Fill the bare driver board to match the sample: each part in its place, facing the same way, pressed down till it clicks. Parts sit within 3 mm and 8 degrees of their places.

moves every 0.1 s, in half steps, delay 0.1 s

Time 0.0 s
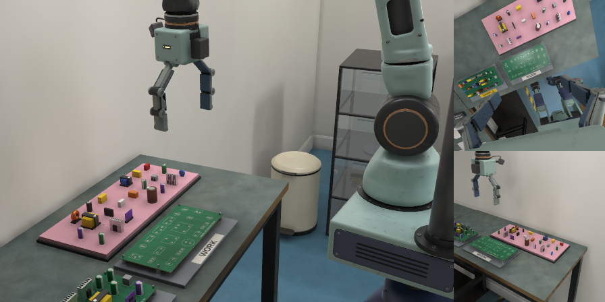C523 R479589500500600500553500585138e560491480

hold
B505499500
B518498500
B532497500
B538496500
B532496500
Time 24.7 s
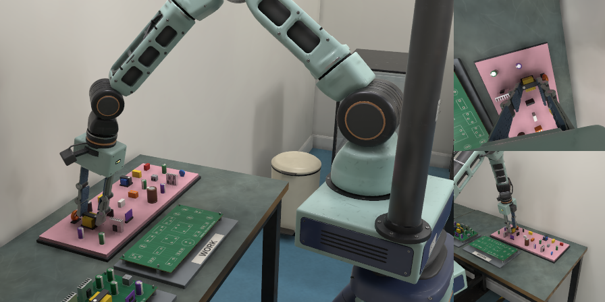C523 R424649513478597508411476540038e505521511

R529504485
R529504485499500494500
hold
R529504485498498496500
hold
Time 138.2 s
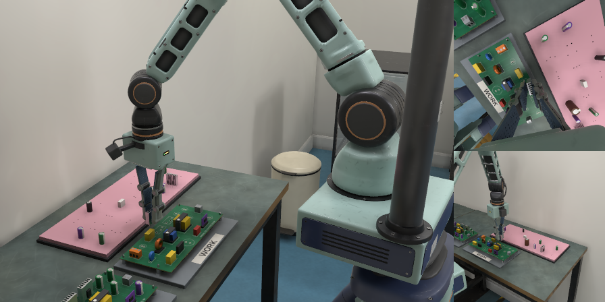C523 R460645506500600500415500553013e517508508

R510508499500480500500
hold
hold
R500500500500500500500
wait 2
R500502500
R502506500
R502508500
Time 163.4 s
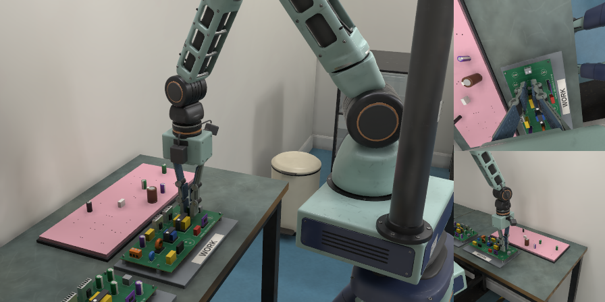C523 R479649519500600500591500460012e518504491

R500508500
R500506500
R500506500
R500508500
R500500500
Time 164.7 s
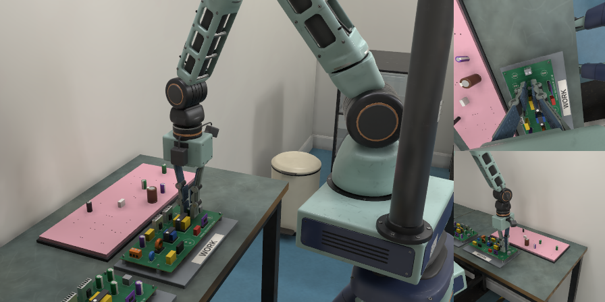C523 R479650519500600500591500460014e517505492

hold
hold
hold
R500492500
R500482500
R500466500
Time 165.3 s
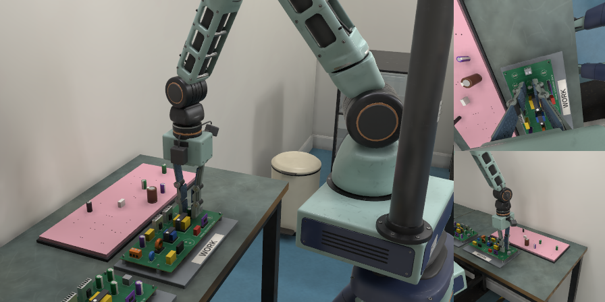C523 R479648519500600500592500460019e518504491

R498458504500496500500
R490468515500484500500
R475484531500466500500
R456494555500440500500
R442498575502420500507
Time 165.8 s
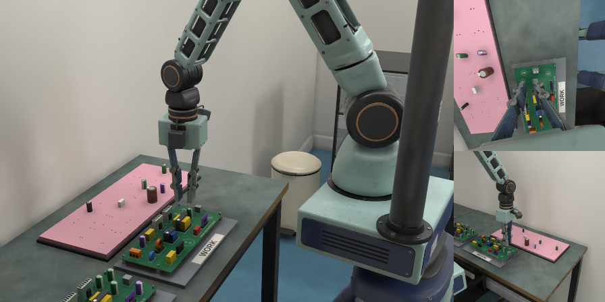C523 R473641526500600500599500486019e520503494

R435500586502410500500
R429500590502404500500
R428500592500400500500
R431504588500404500500
R438512579502414502500
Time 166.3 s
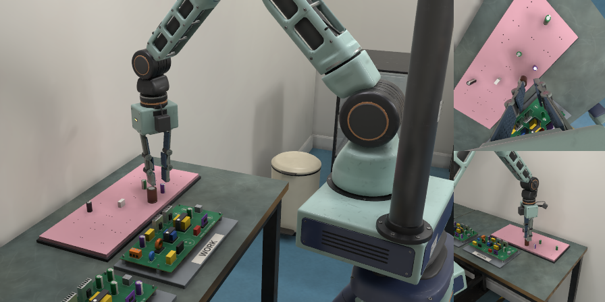C523 R456641548501600499579500562026e513512509

R447520566502426502500
R465518544500450502500
R483514524500474502500
R493506509
R498502500502498502500
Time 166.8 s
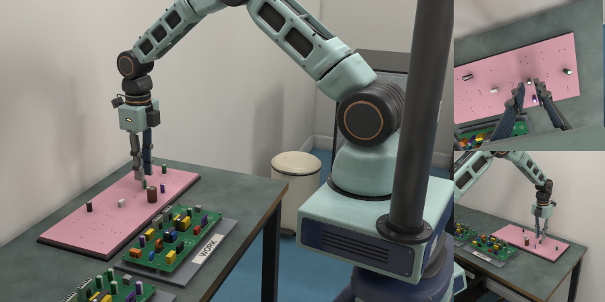C523 R447646561501600499540500592026e508525523

hold
hold
R500508498
R500518498
R500528498
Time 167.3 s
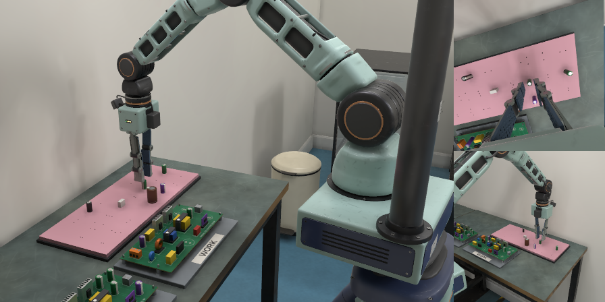C523 R446647560500600500540500592026e507525523

R502528500
R500520500
R500512502
hold
hold
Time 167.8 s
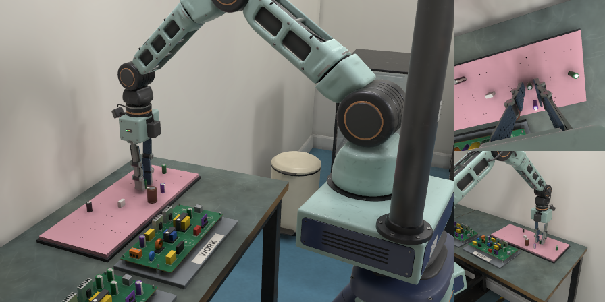C523 R446652560500600500540500592026e506528524

R500500498500500500474
hold
R500500500
hold
hold
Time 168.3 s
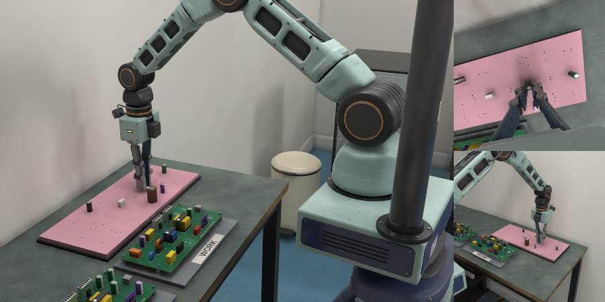C523 R447652560500600500540500592012e506528524

hold
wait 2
R500492500
R500482498
R503464494500494500500
R511450487500482500500
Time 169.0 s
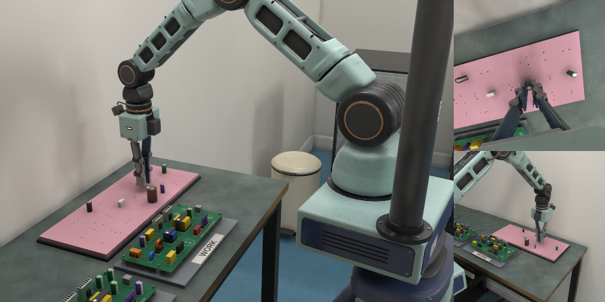C523 R447648560500600500539500592012e507525523

R523450469500460500500
R535462450500440500500
R541480435500424498500
R548492426500412498500
R550500424500406498500
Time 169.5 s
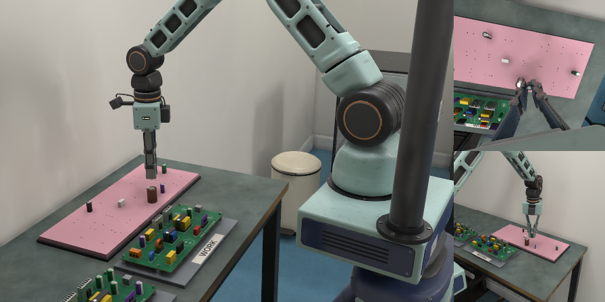C523 R455640548499600501488499599012e516515519

R550500426500408498500
R550502424500408498500
R546502428500414498500
R538504442500430498500
R528510459498450498500
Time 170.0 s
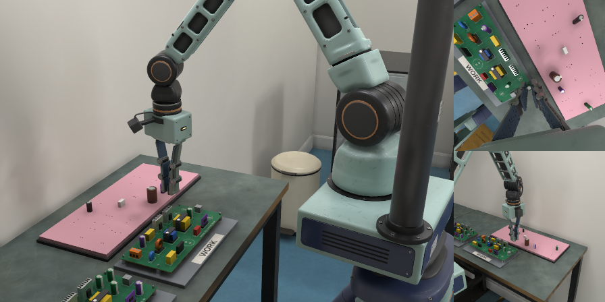C523 R469640526499600501415499552012e528505514

R515524476498472498500
R505532491500488498500
R500526498500496500500
R500516500
hold
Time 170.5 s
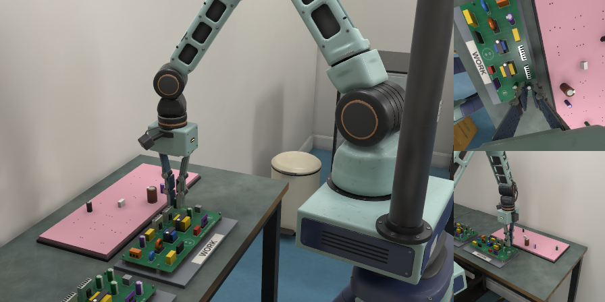C523 R471646523500600500408500540012e525506516

R500502500
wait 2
R500502500
R500504502
R500506502
R500508502
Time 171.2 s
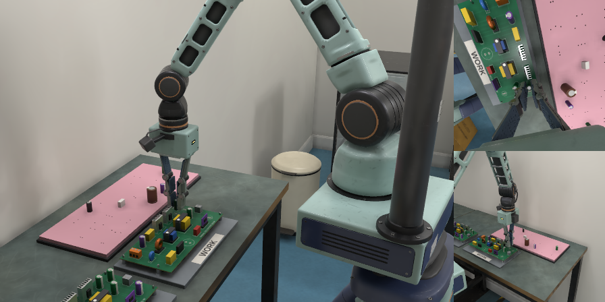C523 R471647523500600500408500540012e525507516

R500508500
R500506500
R500506500
R500508500
R500508500
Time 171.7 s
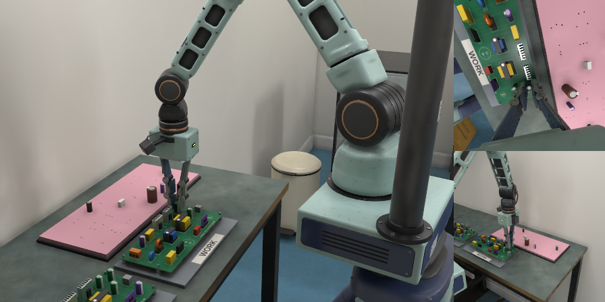C523 R471649523500600500408500540012e523508517

R500506500
R500506500
R500508500
R500500500
hold
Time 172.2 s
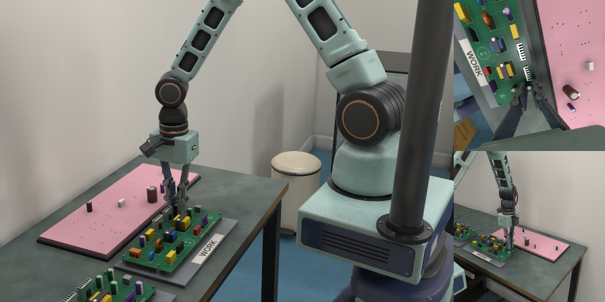C523 R471650523500600500408500540012e523509517

hold
hold
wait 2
R500500500500500500514
R500500500500500500507
hold
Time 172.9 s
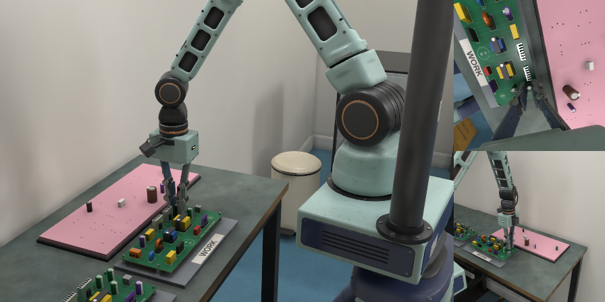C523 R471650523500600500408500540021e523509517

hold
hold
hold
R500492500
R500482500
R500468500
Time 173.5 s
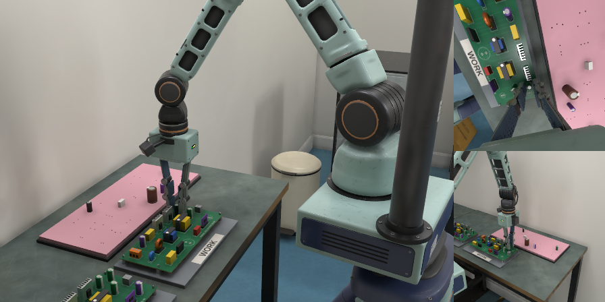C523 R471649523500600500408500540019e523508517

R500460502
R495466513
R489480531
R475494561
R466500590500500500507
